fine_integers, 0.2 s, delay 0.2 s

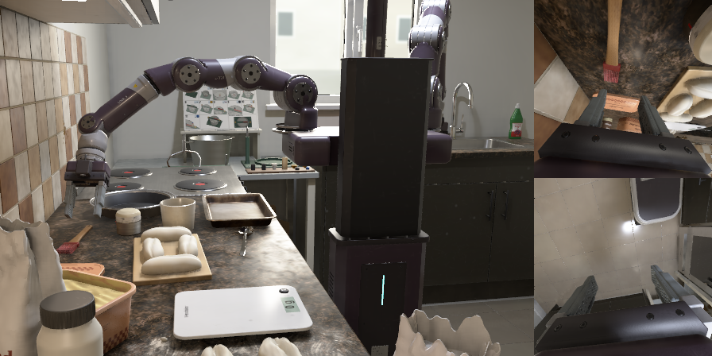R 295 -351 121, 0 1 -100, 0 100 1, 94. L -179 737 85, -57 7 -82, -11 -99 -1, 56. Base. Camera -1410 481 407, 97 -14 -20, -14 -99 0
29490,-35139,12109,-9,-31405,-81,9400,-17868,73744,8536,-29560,1599,9263,5600,0,0,0

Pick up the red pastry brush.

29477,-34722,12260,1,-31407,5,9400,-17948,74167,8230,-29612,1611,9272,5600,1,3088,2
